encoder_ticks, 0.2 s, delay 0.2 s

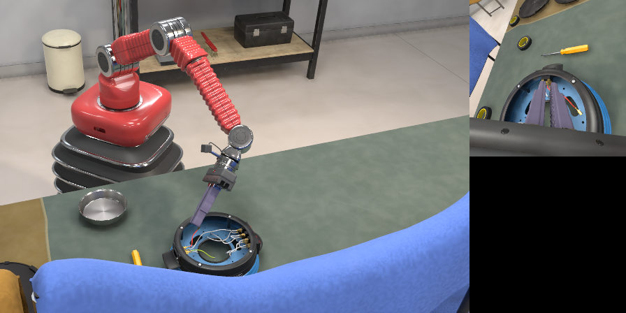R joints 28 51 73 -63 57 -23, 594 -532 125, -14 -77 -62, -59 57 -57, 9. Camera 1057 -1625 1220, -26 77 -59, 93 37 8
2363,2633,2874,1334,2701,1785,9

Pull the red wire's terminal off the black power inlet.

2365,2641,2865,1337,2694,1786,9
